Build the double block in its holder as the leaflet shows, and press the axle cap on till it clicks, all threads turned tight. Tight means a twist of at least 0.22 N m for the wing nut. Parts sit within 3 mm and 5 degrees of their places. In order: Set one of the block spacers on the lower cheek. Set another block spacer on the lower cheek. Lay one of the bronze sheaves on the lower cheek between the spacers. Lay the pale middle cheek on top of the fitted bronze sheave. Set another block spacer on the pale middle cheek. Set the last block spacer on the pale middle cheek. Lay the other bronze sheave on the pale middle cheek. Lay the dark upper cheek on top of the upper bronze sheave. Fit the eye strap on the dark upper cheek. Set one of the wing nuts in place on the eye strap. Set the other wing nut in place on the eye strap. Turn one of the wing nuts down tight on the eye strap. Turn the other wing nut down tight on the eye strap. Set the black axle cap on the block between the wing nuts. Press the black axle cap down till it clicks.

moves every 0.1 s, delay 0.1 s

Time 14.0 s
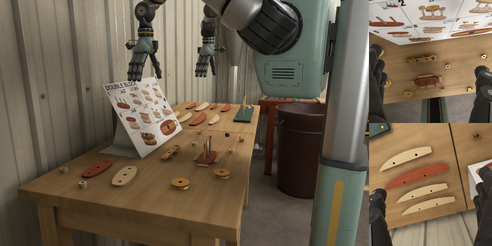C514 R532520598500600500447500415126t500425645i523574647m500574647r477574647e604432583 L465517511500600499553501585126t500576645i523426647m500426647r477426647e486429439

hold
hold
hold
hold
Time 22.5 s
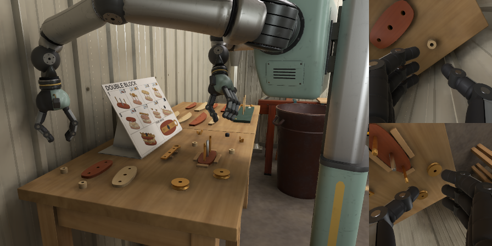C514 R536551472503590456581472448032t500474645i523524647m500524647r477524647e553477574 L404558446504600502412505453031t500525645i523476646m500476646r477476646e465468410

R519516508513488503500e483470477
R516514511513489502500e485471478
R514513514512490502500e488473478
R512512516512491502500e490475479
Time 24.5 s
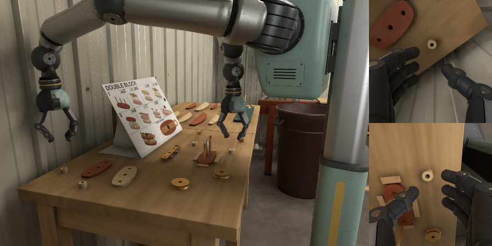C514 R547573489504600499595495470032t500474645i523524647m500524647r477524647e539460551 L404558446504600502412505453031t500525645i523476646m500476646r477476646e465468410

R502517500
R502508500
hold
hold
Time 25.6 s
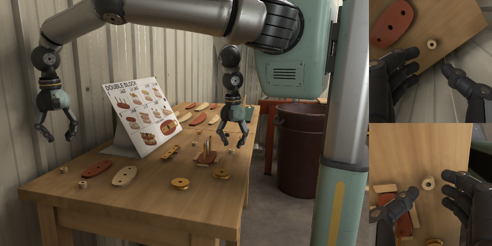C514 R548578489504600499595495470032t500474645i523524647m500524647r477524647e538464551 L404558446504600502412505453031t500525645i523476646m500476646r477476646e465468410

R500506500
R498512500e497507496
R499514500e497509497
R501513500
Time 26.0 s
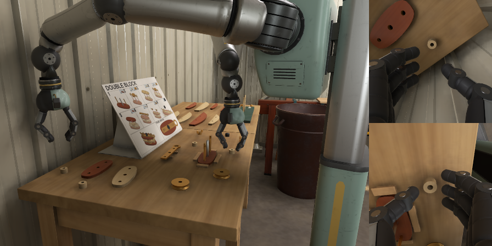C514 R547582489504600499595495471032t500474645i523524647m500524647r477524647e537466549 L404558446504600502412505453031t500525645i523476646m500476646r477476646e465468410

R501508500
hold
R502500500
hold
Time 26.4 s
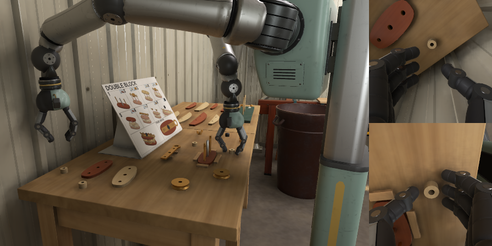C514 R547584489504600499595495470032t500474645i523524647m500524647r477524647e536468549 L404558446504600502412505453031t500525645i523476646m500476646r477476646e465468410

hold
hold
Rt500504500i500496500m500496500r500496500
R501500500t500508500i500493500m500493500r500493500
Ri500495500m500495500r500495500
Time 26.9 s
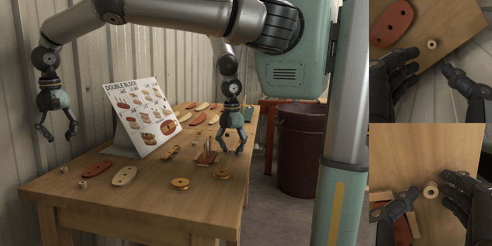C514 R547585489504600499595495470026t500477645i523521647m500521647r477521647e536469549 L404558446504600502412505453031t500525645i523476646m500476646r477476646e465468410

Ri500495500m500495500r500495500
Rt500506500i500495500m500495500r500495500
Rt500503499i500498499m500498499r500498499
Rt500505498i500498499m500497499r500498499
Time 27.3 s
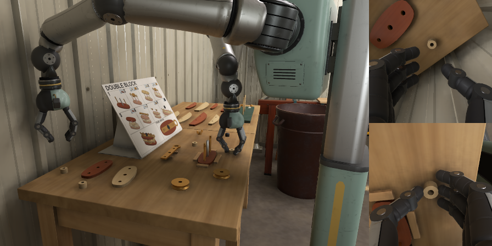C514 R547585489504600499595495470018t500482645i523515647m500517647r477515647e536469549 L404558446504600502412505453031t500525645i523476646m500476646r477476646e465468410

hold
Rt500505498i500498499m500495498r500498499
Ri500498500r500498500
Rm500494498
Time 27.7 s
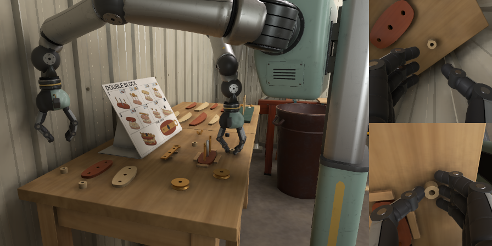C514 R547585489504600499595495470017t500484644i523514646m500518647r477514646e536469549 L404558446504600502412505453031t500525645i523476646m500476646r477476646e465468410

hold
R501498501
R501492500
R500483499
R496473495
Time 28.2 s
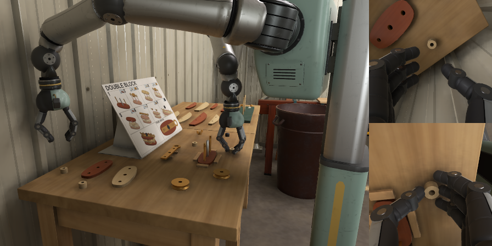C514 R547582489504600499595495471017t500484644i523513646m500518647r477513646e537466550 L404558446504600502412505453031t500525645i523476646m500476646r477476646e465468410

R490465489
R482465480
R474471472
R469475468e494484473
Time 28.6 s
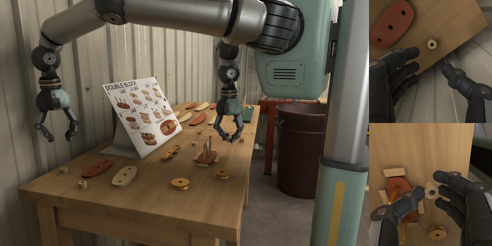C514 R542570484504600499595496470017t500484644i523513646m500518647r477513646e538458547 L404558446504600502412504453031t500525645i523476646m500476646r477476646e465468410

R468478467e494486471
R471482470
R475486474
R482493481
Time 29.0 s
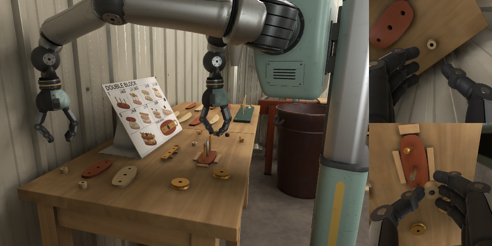C514 R527560470505600499595495470017t500484644i523513646m500518647r477513646e535452535 L404558446504600502412505453031t500525645i523476646m500476646r477476646e465468410

R489499488
R495501495
hold
hold
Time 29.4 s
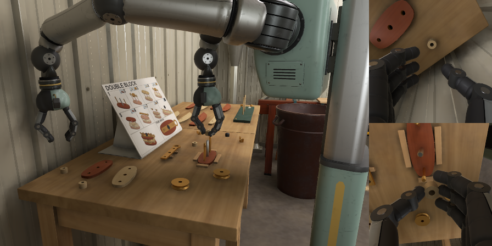C514 R521559464505600499595495470017t500484644i523513646m500518647r477513646e534452529 L404558446504600502412505453031t500525645i523476646m500476646r477476646e465468410

hold
hold
R496506501500500499500 L502507499
R492513502499500497500 L502517499
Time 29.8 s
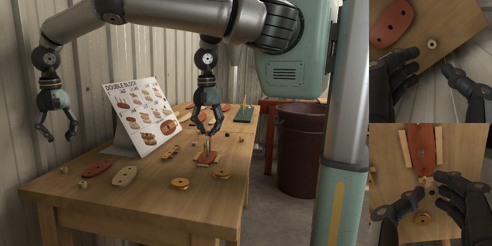C514 R521559464505600499595495470017t500484644i523513646m500518647r477513646e533453529 L404558446504600502412504453031t500525645i523476646m500476646r477476646e465469410

R494515502 L502524499
R498514502500500499500 L502527500
R501512500 L503529500
R502509500 L503527499
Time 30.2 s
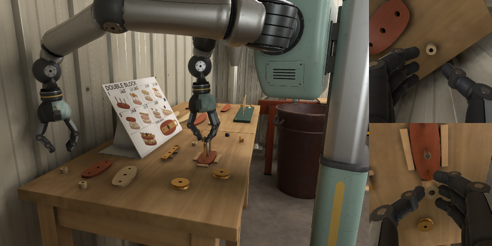C514 R518566465508600498595492470017t500484644i523513646m500518647r477513646e532457528 L404570446504600502412505453031t500525645i523476646m500476646r477476646e464475411

L503524499
L502521500
L502518500e499509509
L502514500e500508508
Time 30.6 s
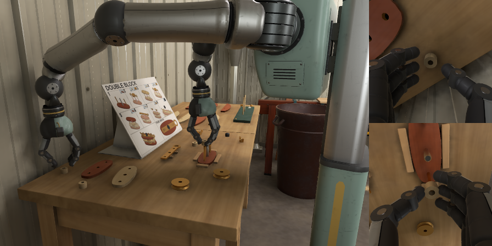C514 R518568465508600498595492470017t500484644i523513646m500518647r477513646e531458528 L404581446504600502412505453031t500525645i523476646m500476646r477476646e464481412

R501500500 L502507500
L502502500
L502498500
hold
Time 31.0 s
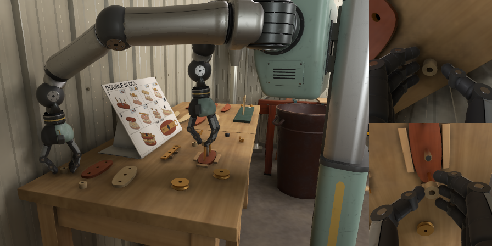C514 R518568465508600498595492470017t500484644i523513646m500518647r477513646e531458528 L404584446504600502412505453031t500525645i523476646m500476646r477476646e464482413

hold
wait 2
L502498501
hold
L502498500
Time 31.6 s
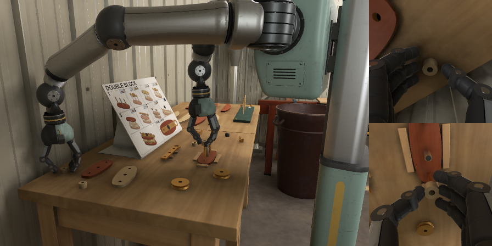C514 R518568465508600498595492470017t500484644i523513646m500518647r477513646e531458528 L404584446504600502412505453031t500525645i523476646m500476646r477476646e464482413

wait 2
R502508501 Lt500497500i500503500m500503500r500503500
R502517501 L502500500t500494500i500506500m500506500r500506500
R501524500t500503500m500493498 Lt500491500i500510500m500510500r500510500
R501526500 Lt500498500i500501500m500501500r500501500
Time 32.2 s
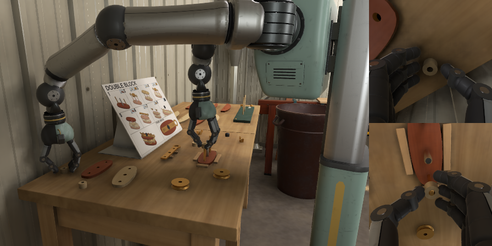C514 R518573465508600498595492470017t500484644i523513646m500518647r477513646e530463527 L404584446504600502412505453024t500522645i523480646m500480646r477480646e464482413

R502522500 Lt500495498i500502499m500502499r500502499
R502515501 Li500501499m500502499r500501499
R501507501t500505498i500499500m500493498r500499500 Lt500495499i500503500r500503500
R501502500 Li500502500m500503500r500502500
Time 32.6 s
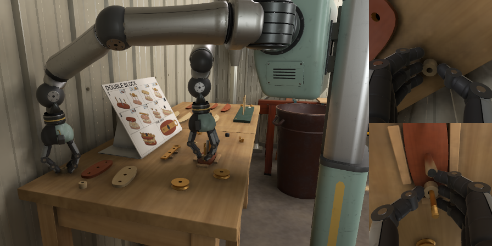C514 R518582465508600498595492471017t500483645i523513646m500517647r477513646e529468526 L404584446504600502412505453018t500518644i523483646m500482646r477483646e464482413

Lt500497500m500504499
Lm500505499
Li500501500r500501500
hold
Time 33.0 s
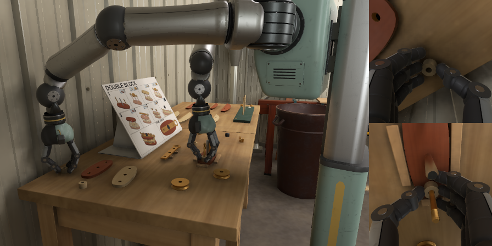C514 R518582465508600498595492470016t500484645i523512646m500518647r477512646e529468526 L404584446504600502412505453017t500517644i523485646m500482647r477485646e464482413

Rt500503499m500494498 L503497500t500497499
R502500501t500501500m500498500 L506489502i500501500m500505499r500501500
Rt500499500m500501500 L511481504
Ri500501500r500501500 L526479508
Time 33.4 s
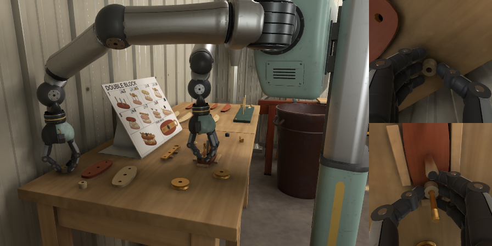C514 R518582465508600498595492470017t500483645i523512646m500518647r477512646e529468526 L405581447504600502412504453017t500517644i523486646m500482647r477486646e464479410

R501497500t500499500i500502500m500501500r500502500 L541480512t500496499
R501488500t500498500e502490500 L550484517
R502477500t500496500i500504500m500503500r500504500 L555488519
R502467501t500494499i500508500m500506499r500508500 L557489519e503493486
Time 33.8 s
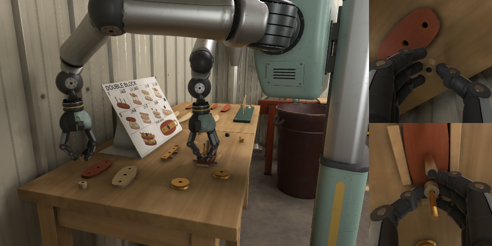C514 R518579465508600498595492470020t500481645i523514646m500519647r477514646e530464526 L423574452503600502412504453017t500516644i523486646m500482647r477486646e465474397

R501461503t500494500i500508501m500505500r500508501 L557489519e502494493
R503464514t500496500m500502500 L557490520i500501500m500506498r500501500e501496496
R504472528500500501500m500499500 L557491519e500498500
R505484544i500502500r500502500 L557490520e499498504
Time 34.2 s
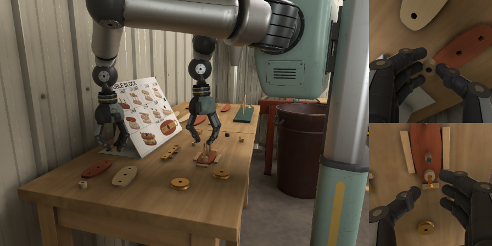C514 R519564469507600498595493470031t500476645i523521647m500524647r477521647e534453534 L448570460503600502412504453017t500516644i523486646m500482647r477486646e466471394

R504493556500500501500 L557490520e499495511
R501496560 L556490520e499486518
R495494560501500501500 L556489520e498485521
R485492556 L556489519e498490525
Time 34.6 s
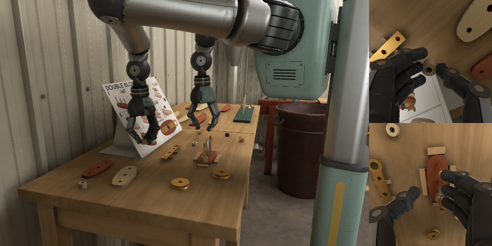C514 R519560493506600498595494470030t500476645i523523647m500523647r477523647e545449554 L472566469503600502412504453017t500516644i523487646m500482647r477487646e466466401

R477491552500500501500 L557491518e498495530
R474492548500500502500 L557490518e499496535
R475494543 L557490519500500499500e501494540
R482501531 L557490519e504493544
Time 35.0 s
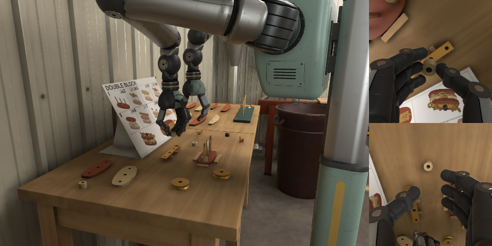C514 R509557516504600498595496470030t500476645i523523647m500523647r477523647e553447563 L497562477503600502412503453017t500516644i523487646m500482647r477487646e466463416

R489506519 L557490519e507493548
R496506508 L554491517e510495548
R500502502501500501500 L548493516e512496545
L536499511e509501533
